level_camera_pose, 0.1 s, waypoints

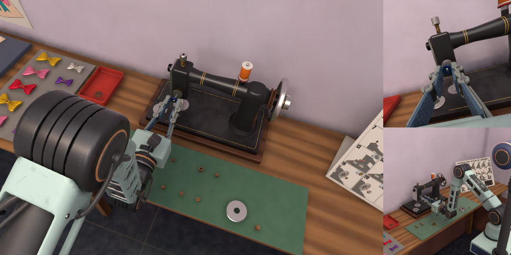R -20 609 470, 32 0 95, 95 1 -32, 20. Base. Camera 750, 5 84 54, 100 -6 0
R495652367532500595595501468020 B500500500

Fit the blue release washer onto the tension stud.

R497652372532501595595501468000
